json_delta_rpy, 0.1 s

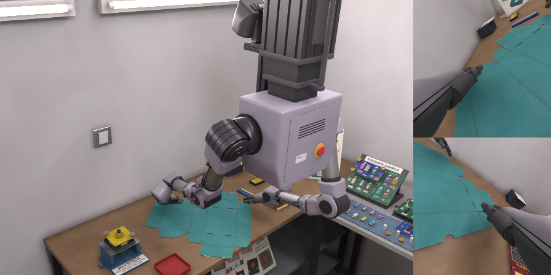R 332 -270 27, 4 0 -100, 99 -11 4, 26, tips 55 104 75, 30 143 97, 5 147 109, -20 144 99, -44 120 88. L 571 68 29, 3 -3 -100, -69 73 -4, 27, tips 56 -104 74, 30 -143 97, 5 -148 107, -20 -145 97, -44 -120 88. Base. Camera -744 946 1119, 71 -58 -40, -63 -78 2

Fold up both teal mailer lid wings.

{"right": {"position": {"x": -0.3, "y": -0.2, "z": 0.5}, "grip": 0.30}, "left": {"grip": 0.30}}
